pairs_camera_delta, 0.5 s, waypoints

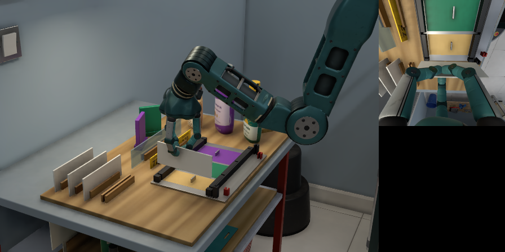R -27 58 1288, -5 93 36, 53 33 -78, 1, tips 0 -7 148, 6 3 148, -10 6 150. Base. Camera 1519, 0 -92 -38

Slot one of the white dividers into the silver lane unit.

position x=+0 y=+15 z=+4 rotation rx=-0.5 ry=+0.0 rz=+0.1 grip=-1 thumb thumb_x=+0 thumb_y=+4 thumb_z=-2 index index_x=-8 index_y=-5 index_z=-6 middle middle_x=+12 middle_y=-7 middle_z=-7 | base forward=+0 left=+0 turn_left=+0.0
